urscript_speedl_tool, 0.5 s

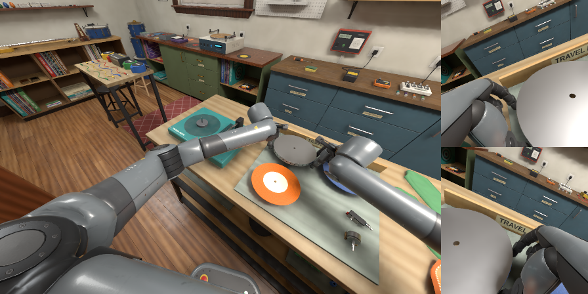R 405 482 388, -17 97 17, 70 0 72, 36, tips 17 10 123, 27 82 125, 6 44 75, -13 40 67. L 247 482 506, 21 97 -12, -50 0 -87, 36, tips 17 -10 123, 27 -82 125, 6 -44 75, -13 -40 67. Base. Camera 516, 0 72 70, 100 0 0

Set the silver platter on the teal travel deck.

speedl(in_tool([0.020, -0.002, 0.006, 0.00, 0.00, 0.00]), a=5) # right
rq_move(160) # right
set_thumb([0.000, 0.000, 0.000]) # right
set_index([0.000, 0.000, 0.000]) # right
set_middle([0.000, 0.000, 0.000]) # right
set_ring([0.000, 0.000, 0.000]) # right
speedl(in_tool([0.024, 0.004, 0.006, 0.00, 0.00, 0.00]), a=5) # left
rq_move(160) # left
set_thumb([0.000, 0.000, 0.000]) # left
set_index([0.000, 0.000, 0.000]) # left
set_middle([0.000, 0.000, 0.000]) # left
set_ring([0.000, 0.000, 0.000]) # left
set_base([0.000, 0.000, 0.000])
